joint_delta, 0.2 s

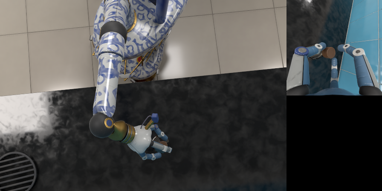R joints -45 35 -15 41 59 86 -8, 405 518 240, -25 76 -60, 74 55 39, 42, tips 0 -33 146, 17 10 147, -29 17 146. Torso joints 358. Camera 406 438 1293, -9 -8 -99, -63 77 -1

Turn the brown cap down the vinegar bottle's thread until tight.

R503501503498502508494497t500502500i497499500m502498500
